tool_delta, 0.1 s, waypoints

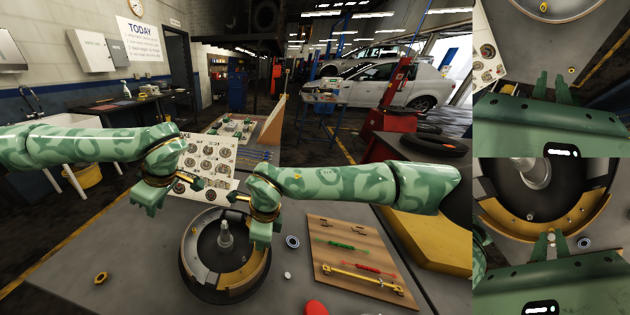R 66 423 256, 1 100 0, 26 0 97, 17. L -212 324 287, -36 93 10, -26 0 -97, 18. Base. Head 14 31. Camera 1394, 0 51 86, 100 0 0

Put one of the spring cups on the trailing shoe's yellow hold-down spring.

R500500504500500500492 L501500500501500500499 B500500500
